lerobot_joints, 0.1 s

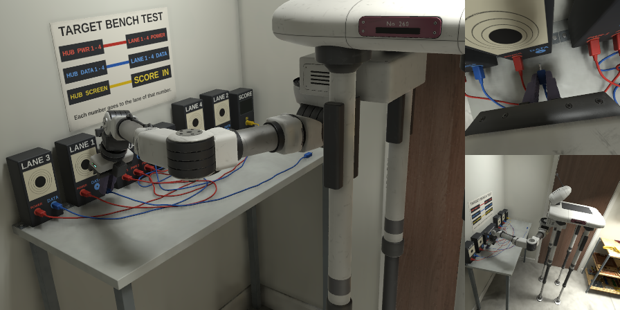R joints -81 94 92 102 -83 -64 -24, 779 253 899, 43 1 -90, 0 -100 -1, 15. Torso joints 610. Base. Camera -333 999 1450, 61 -71 -35, -77 -63 -7
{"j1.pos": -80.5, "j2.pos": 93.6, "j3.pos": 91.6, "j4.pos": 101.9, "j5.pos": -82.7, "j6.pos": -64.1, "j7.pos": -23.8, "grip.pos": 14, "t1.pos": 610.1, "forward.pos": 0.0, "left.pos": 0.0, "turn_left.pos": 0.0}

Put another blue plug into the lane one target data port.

{"j1.pos": -80.5, "j2.pos": 93.4, "j3.pos": 91.6, "j4.pos": 101.6, "j5.pos": -82.8, "j6.pos": -64.0, "j7.pos": -22.8, "grip.pos": 0, "t1.pos": 610.2, "forward.pos": 0.0, "left.pos": 0.0, "turn_left.pos": 0.0}
